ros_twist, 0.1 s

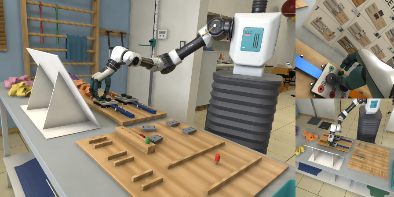R 499 -566 68, 1 -4 -100, 94 -34 3, 21, tips 15 29 124, 24 65 125, 6 65 125, -10 40 65, -22 40 57. Base. Camera 1245 116 315, -84 -48 -24, -51 86 7

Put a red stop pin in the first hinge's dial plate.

twist: {linear: {x: 0.026, y: 0.050, z: 0.073}, angular: {x: 0.10, y: 0.04, z: 0.00}}
gripper: {position: 0.022}
thumb: {thumb_x: 0.000, thumb_y: 0.000, thumb_z: 0.000}
index: {index_x: 0.000, index_y: 0.000, index_z: 0.000}
middle: {middle_x: 0.000, middle_y: 0.000, middle_z: 0.000}
ring: {ring_x: 0.000, ring_y: 0.000, ring_z: 0.000}
little: {little_x: 0.007, little_y: 0.000, little_z: 0.017}
cmd_vel: {linear: {x: 0.000, y: 0.000}, angular: {z: 0.00}}
